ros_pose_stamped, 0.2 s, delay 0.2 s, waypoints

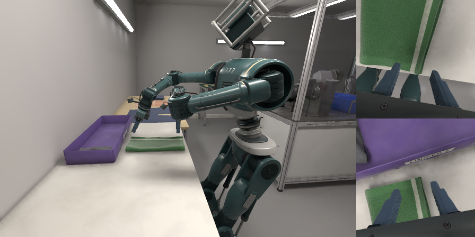R 557 -138 933, 41 -4 -91, -9 -100 1, 54. L 319 -115 930, 1 1 -100, -7 -100 -1, 54. Base. Camera 433 793 1276, -12 -95 -30, -99 12 1
right_pose: {position: {x: 0.5570, y: -0.1379, z: 0.9329}, orientation: {x: 0.977, y: -0.041, z: 0.210, w: 0.013}}
right_gripper: {position: 0.0538}
left_pose: {position: {x: 0.3187, y: -0.1147, z: 0.9295}, orientation: {x: -0.999, y: 0.034, z: -0.003, w: 0.004}}
left_gripper: {position: 0.0540}
base: {forward: 0.0000, left: 0.0000, turn_left: 0.000}

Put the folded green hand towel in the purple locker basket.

right_pose: {position: {x: 0.5593, y: -0.1354, z: 0.8747}, orientation: {x: 0.977, y: -0.041, z: 0.210, w: 0.014}}
left_pose: {position: {x: 0.3154, y: -0.1154, z: 0.8701}, orientation: {x: -0.999, y: 0.034, z: -0.003, w: 0.004}}
base: {forward: 0.0000, left: -0.0003, turn_left: 0.000}
